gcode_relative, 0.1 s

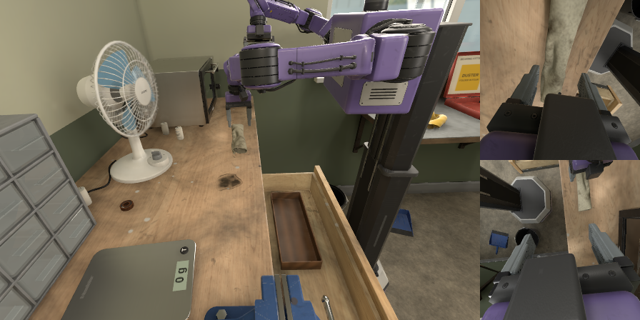R 386 -220 443, -3 37 -93, 99 15 3, 94. L 460 -45 234, 0 0 -100, -98 -18 0, 68. Base. Camera 340 810 592, 12 -84 -53, -99 -11 -5

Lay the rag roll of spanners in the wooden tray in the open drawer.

T2 G91 G1 X1.0 Y0.4 Z-13.0 A0.0 B0.0 C0.0 S65.0
